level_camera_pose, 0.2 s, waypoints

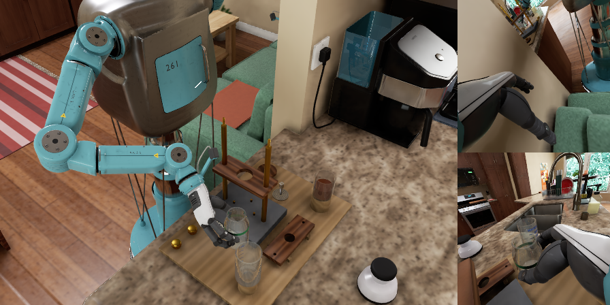R 8 828 660, 76 64 -12, -15 0 -99, 53, tips 15 11 125, 21 79 126, 4 79 125. L 236 858 1511, 0 100 0, -1 0 100, 96, tips 15 12 123, 21 -106 124, 4 -106 125. Base. Camera 938, -1 66 75, 100 1 0
R502707415576564488485500401053t500500500i500500500m500500500 L559714628500600500499500600096t500500500i500500500m500500500 B500500500

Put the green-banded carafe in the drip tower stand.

R497707424576564511515500401038t502527495i499483497m500490498
